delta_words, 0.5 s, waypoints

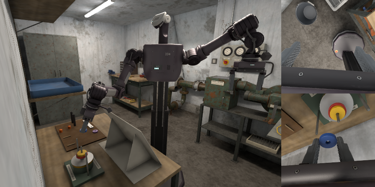R -294 367 685, -40 91 -7, 20 1 -98, 34. L 490 145 671, 0 100 0, -99 0 12, 110. Base. Camera 1410, 0 25 97, 100 0 0

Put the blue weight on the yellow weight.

R left 6 down 60 near 32 cw 4 tipright 6 close 10 L away 1 tipaway 0 B500500500
